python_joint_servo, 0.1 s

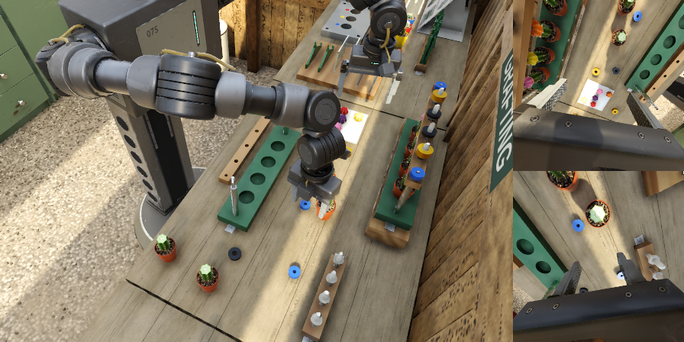R joints 108 -1 -127 65 -62 32 -111, 626 -85 123, 0 1 -100, 100 -2 0, 66. L joints 128 13 -131 80 -66 41 -92, 597 190 269, 0 0 -100, -91 -42 0, 110. Torso joints 710. Camera 818 -540 847, -38 49 -78, 79 61 0
right.servo_j([1.886, -0.015, -2.223, 1.142, -1.079, 0.555, -1.933])
right.gripper.move(0.066)
left.servo_j([2.226, 0.220, -2.281, 1.402, -1.145, 0.717, -1.607])
left.gripper.move(0.110)
torso.move(0.710)

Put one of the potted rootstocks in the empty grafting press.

right.servo_j([1.848, -0.168, -2.269, 0.914, -1.108, 0.657, -1.905])
left.servo_j([2.174, 0.300, -2.284, 1.401, -1.164, 0.649, -1.739])
